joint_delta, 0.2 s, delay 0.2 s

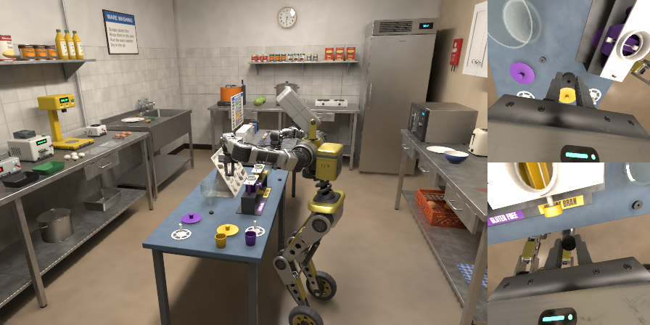R joints 85 44 -78 133 -87 98 -106, 300 -130 183, 0 0 -100, 26 -97 0, 24. L joints 114 49 -106 103 106 -89 156, 438 219 236, 0 0 -100, -97 -25 0, 25. Torso joints 372. Base. Camera -425 1693 875, 44 -84 -32, -89 -46 -2

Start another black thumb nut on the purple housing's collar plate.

R547374504385531519326476 L491532521594489499359475 B500500500
